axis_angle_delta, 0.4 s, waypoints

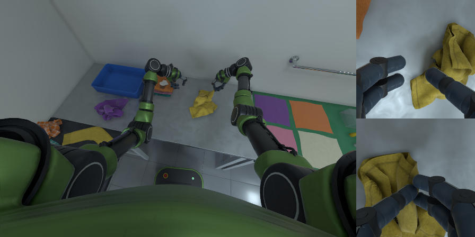R 740 -217 88, 0 14 -99, -24 -96 -14, 0, tips 0 -7 146, 12 6 148, -12 3 148. L 681 42 161, 21 -36 -91, 12 -91 39, 22, tips 0 20 144, 12 -20 146, -12 -20 146. Base. Head 5 62. Camera 100 5 784, 46 4 -88, 9 -100 0

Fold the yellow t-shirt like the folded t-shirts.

right position: 0.0 0.0 0.0; thumb: 0.0 2.0 -1.1; index: 0.0 -1.7 -0.8; middle: 0.0 -1.7 -0.9
left position: -0.8 -6.7 -1.3; rotation: 0.11 0.61 0.78 15.3; gripper: 2.6; thumb: 0.0 0.2 0.2; index: 0.0 -0.2 0.1; middle: 0.0 -0.1 0.1
base: 0.0 0.0 0.0
